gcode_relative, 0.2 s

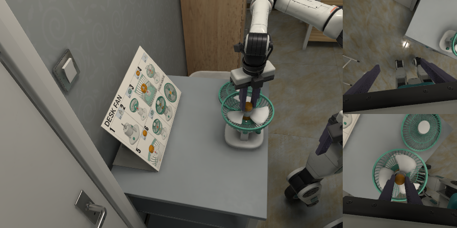R 369 -285 180, 0 0 -100, -100 8 0, 30. L 361 94 326, 0 0 -100, 0 -100 0, 128. Base. Camera 754 259 926, -13 -63 -76, -94 33 -12

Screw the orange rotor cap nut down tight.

T1 G91 G1 X0.0 Y0.0 Z0.0 A0.0 B0.0 C-0.4 S45.2
